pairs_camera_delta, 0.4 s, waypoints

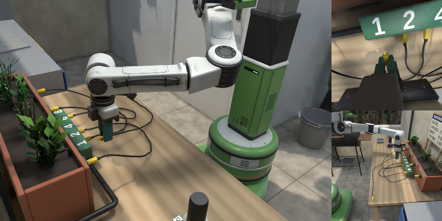R -187 78 882, -5 84 53, -59 -45 66, 12. Base. Camera 613, 5 -85 -53

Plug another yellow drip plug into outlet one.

position x=-15 y=+27 z=+5 rotation rx=-0.2 ry=-0.2 rz=+0.1 grip=-11 | base forward=+0 left=+0 turn_left=+0.0
